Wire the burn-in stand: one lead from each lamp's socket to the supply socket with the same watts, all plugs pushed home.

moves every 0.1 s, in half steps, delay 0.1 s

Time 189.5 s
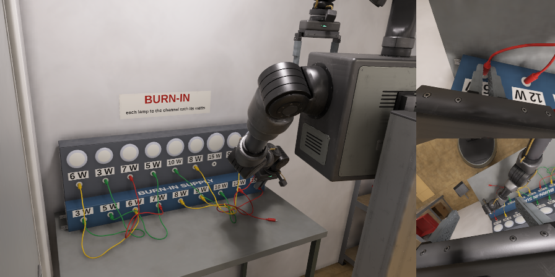C518 R582520503500600500403500477110e650444502 L564665584477587544411499454012e538596498

hold
hold
L493500518
hold
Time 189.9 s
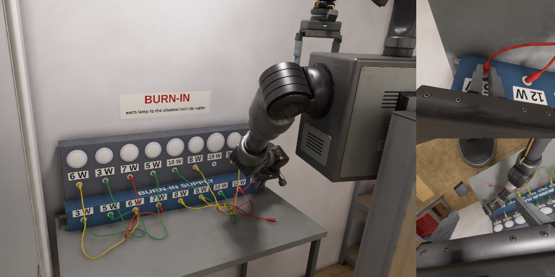C518 R583520503500600500403500477110e650444502 L564665584476587544411499454012e538596498

L495500514
L500500503503500500500
L502500499500500500500
hold
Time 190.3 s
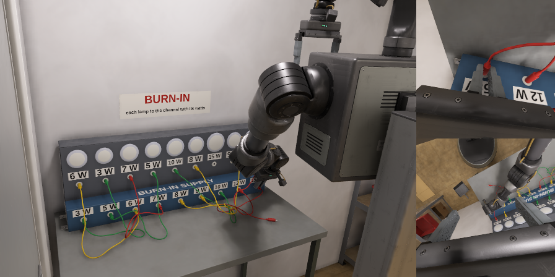C518 R582520504500600500403500477110e650444502 L564665584476587544411499454012e537597497

L502500499
hold
hold
L502500499500500500516
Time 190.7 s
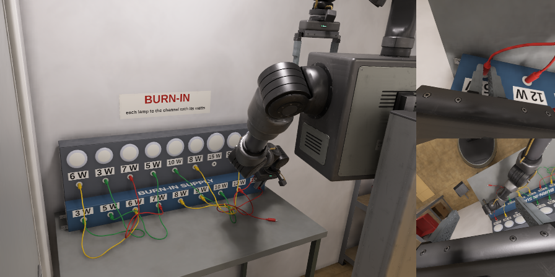C518 R582520504500600500403500477110e650444502 L564665584476587544411499454012e537597497

hold
hold
hold
L502496496
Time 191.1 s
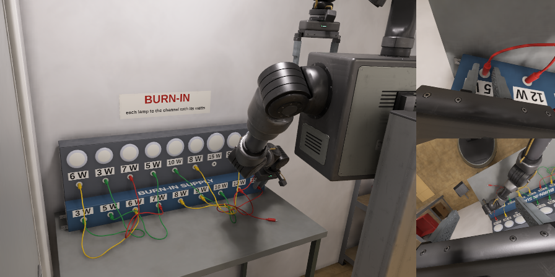C518 R582520504500600500403500477110e650444502 L565665584476587544411499454028e537597497

L507476485500504500500
L512452469500514500500
L514436452500540500500e440526455
L512432436503564500500e430534440
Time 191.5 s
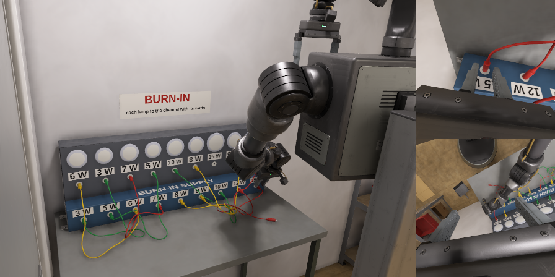C518 R582520504500600500403500477110e650444502 L566661581478587545409499458028e534599494

L508440430503578500500e432536431
L505458429503582500500e447530435
L499474431503584500500e448516446
L497488432503584498500e440502460
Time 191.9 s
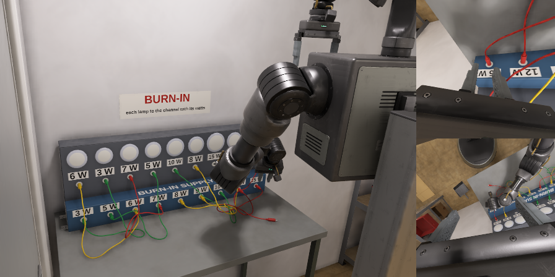C518 R582520504500600500403500477110e650444502 L568648566506585552401499513028e519606479

L496500434502584499500e431490471
L494508432500584497500
L494512432500584497500
L493514430499584496500
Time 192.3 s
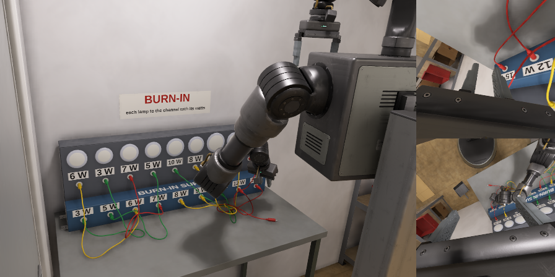C518 R582520504500600500403500477110e650444502 L567648555531584544419498559028e508604475

L492518429499584496500e443464507
L492524429499584496500e444452522
L492538429499584496500e459454528
L493552430499580496500e479460535
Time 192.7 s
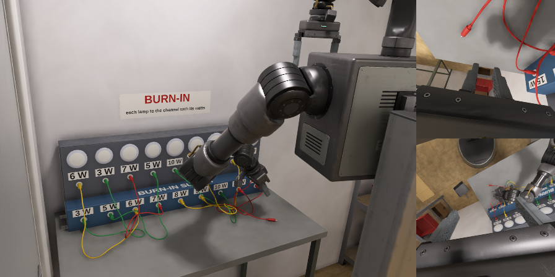C518 R582520504500600500403500477110e650444502 L566652539553583516472499596028e495595477

L499560451499562496500e500472537
L503558473499540498500
L504538492499520498500
hold
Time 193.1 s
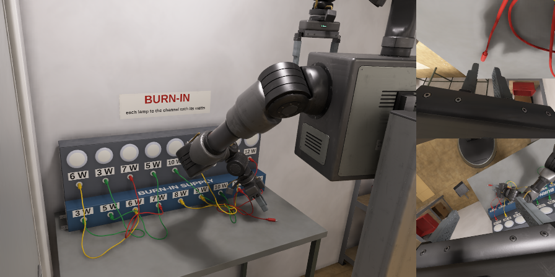C518 R582520504500600500403500477110e650444502 L565663530557582496508500600028e496592483

hold
hold
L516518495
L532538493
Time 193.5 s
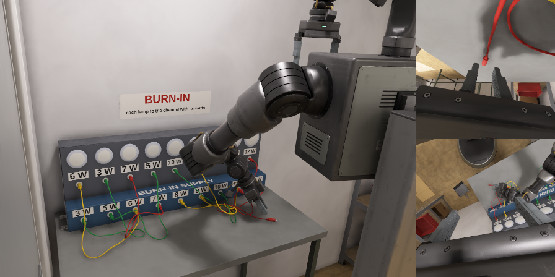C518 R582520504500600500403500477110e650444502 L565665530557582493511500599028e497592484

L538546491
L530540497
L518524497
hold
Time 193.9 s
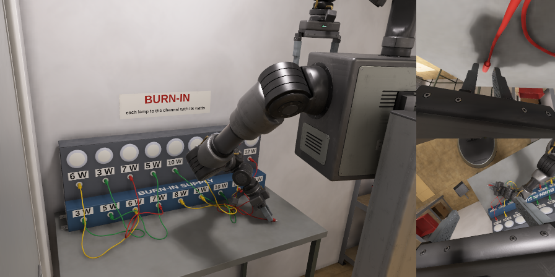C518 R582520504500600500403500477110e650444502 L572673529557582493511500599028e504596484

hold
hold
hold
L501500502500500500472
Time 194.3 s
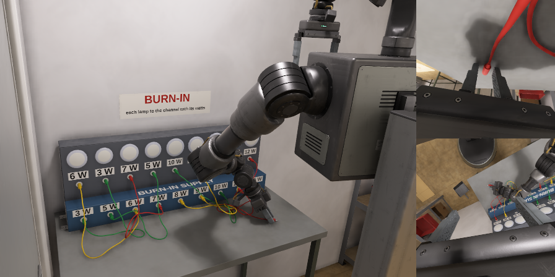C518 R582520504500600500403500477110e650444502 L572674529557582493511500599028e504596484

hold
hold
hold
hold
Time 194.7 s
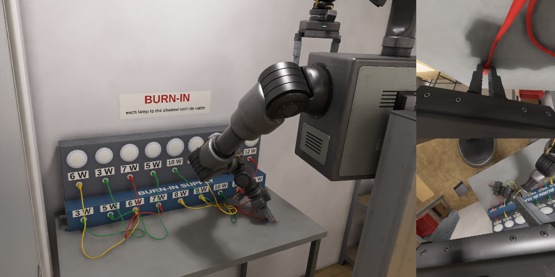C518 R582520504500600500403500477110e650444502 L573674529557582493511500599012e504596484

hold
L497484502501496502500
L491456504500490500500
L473436515500474500500
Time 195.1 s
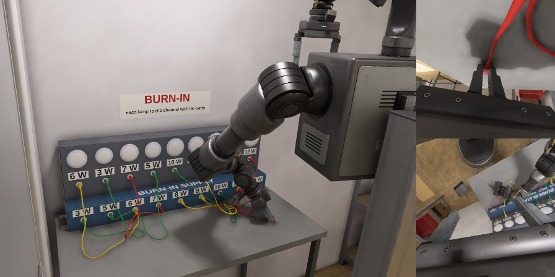C518 R582520504500600500403500477110e650444502 L572673529557582494510500599012e504596484

L451430528500452500500
L434436539500436500500
L431448541500428500500
L435460540500426500500
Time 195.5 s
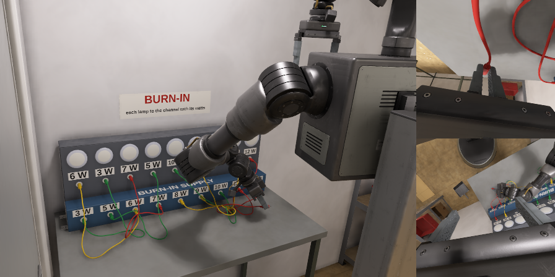C518 R582520504500600500403500477110e650444502 L564660534556582511481500598012e493594476

L440464540502426499500
L441466538502426499500
L442468536500426500500
L442468536500426500500
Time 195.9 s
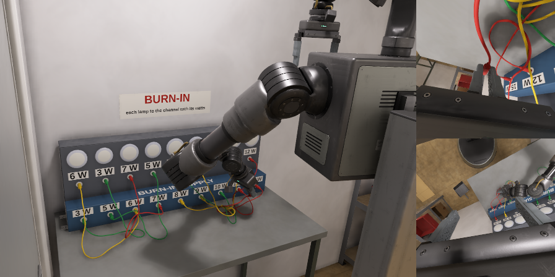C518 R582520504500600500403500477110e650444502 L551652542544582537435500576012e486595465

L443470534500426500500
L442468536500426500500
L443470537500426500500
L442470543501426502500
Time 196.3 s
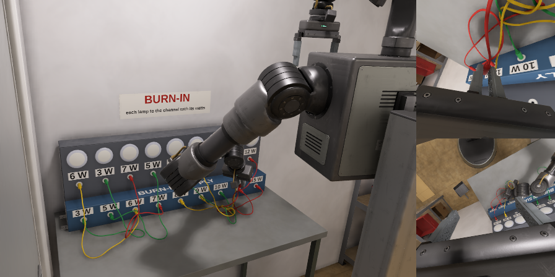C518 R582520504500600500403500477110e650444502 L539646549520582554406501534012e487597461

L441472551501426502500
L438476561498426501500
L437480574498428501500
L445486578498440501500
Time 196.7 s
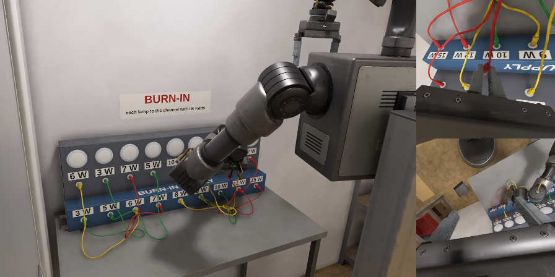C518 R582520504500600500403500477110e650444502 L525639561487582556403501477012e497599473

L456492572501462502500e518472561
L472498550501482502500e496470542
L485498526
hold
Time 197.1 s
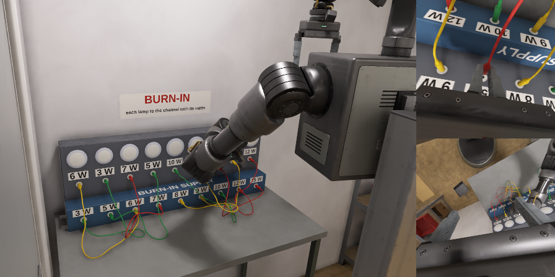C518 R582520504500600500403500477110e650444502 L517638573473582551411500454012e499595482

hold
hold
hold
hold
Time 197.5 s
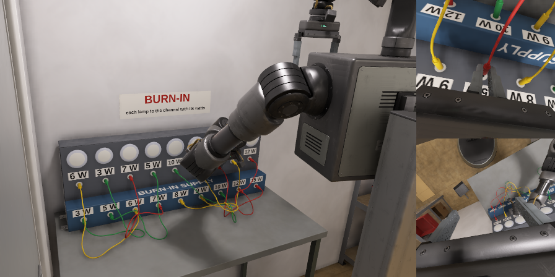C518 R582520504500600500403500477110e650444502 L517638574474582551411500454012e499595482

L500502500
L502502499
hold
hold
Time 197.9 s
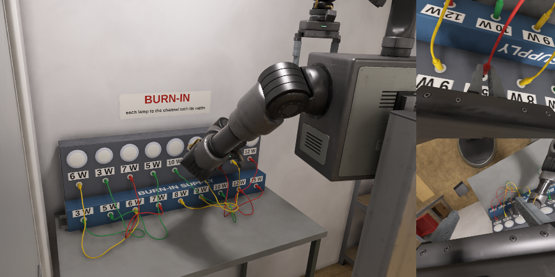C518 R582520504500600500403500477110e650444502 L517638574474582551411500454012e499595482

hold
L496498511
L491498519
L488498524
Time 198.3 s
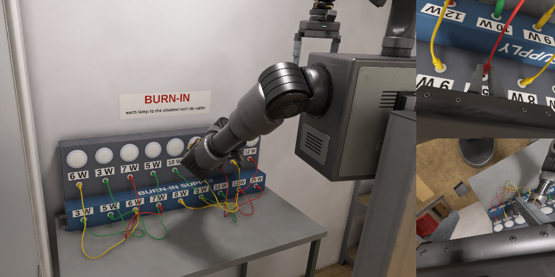C518 R582520504500600500403500477110e650444502 L517638575474582551411500454012e499594483

L489502523
L488500524503500500500
L491500524504500502500
L491500522
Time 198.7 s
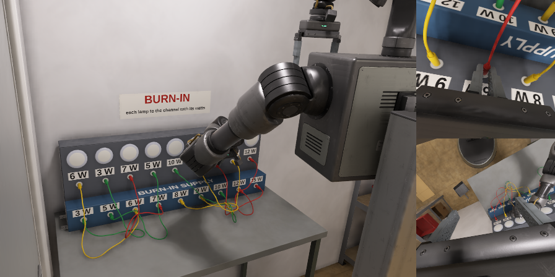C518 R582520503500600500403500476110e650444502 L515638578473582551411500454012e498592485

L493500518503500500500
hold
hold
hold
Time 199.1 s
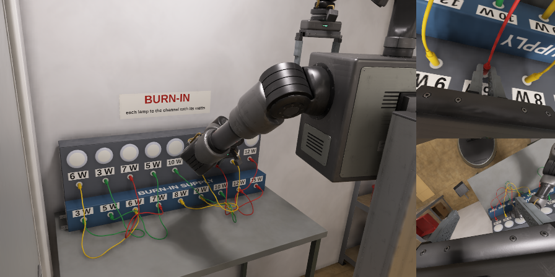C518 R583520503500600500403500476110e650444502 L514638579473582551411499455012e498591486

L499500508503500500500
L501500502500500500500
L502500499
hold
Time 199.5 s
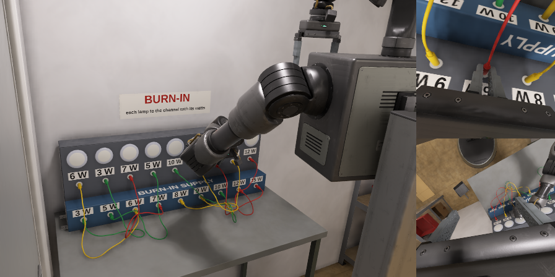C518 R582520504500600500403500477110e650444502 L514638579473582550411499454012e499592485

hold
L503500500500500500540
L503500500500500500540
L503500500500500500540
